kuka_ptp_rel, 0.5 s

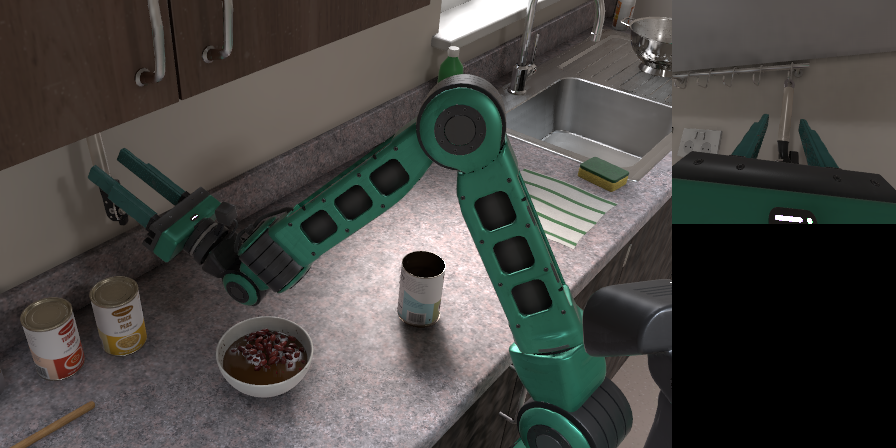R joints 3 26 35 118 27 -80 11, 956 188 294, 85 24 46, 30 -95 -6, 56. Camera 80 663 853, 54 -62 -57, -74 -67 2

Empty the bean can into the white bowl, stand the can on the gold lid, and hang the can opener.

PTP_REL {A1 -0.71, A2 -12.45, A3 -4.38, A4 11.85, A5 -4.99, A6 5.15, A7 4.11}
GRIP(74.8)
